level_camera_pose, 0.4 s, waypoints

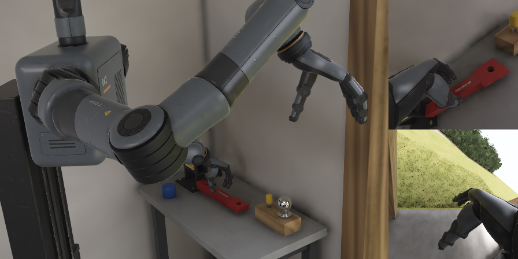R 233 300 894, 0 100 0, 100 0 -9, 96, tips 17 -13 122, 29 106 123, 6 107 125, -18 107 121. L 40 795 1614, 0 100 1, -81 0 -58, 43, tips 17 -17 123, 26 -77 124, 6 -76 124, -13 -40 66. Base. Camera 1713, -2 33 94, 100 7 0
R558575473500600500600500491096t500500500i500500500m500500500r500500500 L510699654500600501419500442043t500500500i500500500m500500500r500500500 B500500500

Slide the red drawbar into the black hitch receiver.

R558575474 L510707654500600501419500442043
